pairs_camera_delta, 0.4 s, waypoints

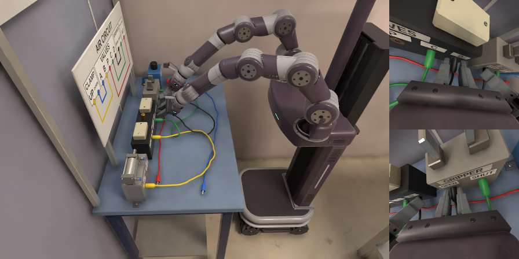R -161 -169 1221, -67 64 37, 0 -50 87, 18. L -160 -86 1137, -67 32 67, -2 -91 41, 25. Base. Camera 787, -2 -72 -70

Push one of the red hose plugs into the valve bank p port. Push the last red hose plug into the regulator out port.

R: position x=+6 y=-8 z=-4 rotation rx=+0.0 ry=+0.1 rz=-0.1 grip=+10 | L: position x=+5 y=-4 z=-7 rotation rx=-0.1 ry=-0.1 rz=-0.1 grip=+3 | base forward=-1 left=+0 turn_left=+0.0
